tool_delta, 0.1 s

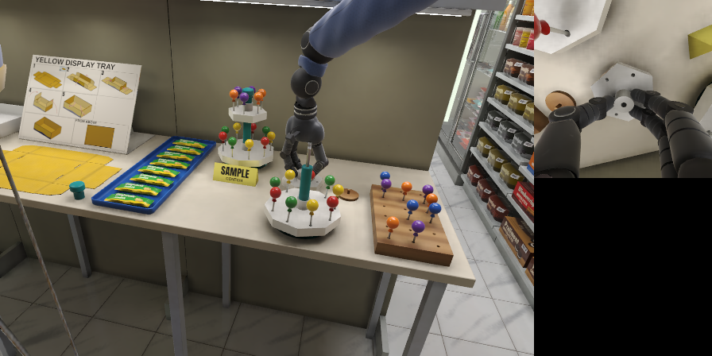R 131 450 915, 9 99 13, -78 -1 62, 23, tips 0 -24 176, 15 21 178, -15 21 178. Base. Camera 464, 2 46 89, 100 -5 0

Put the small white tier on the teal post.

R500500499500500500481t500527488i500483493m500484493 B500500500
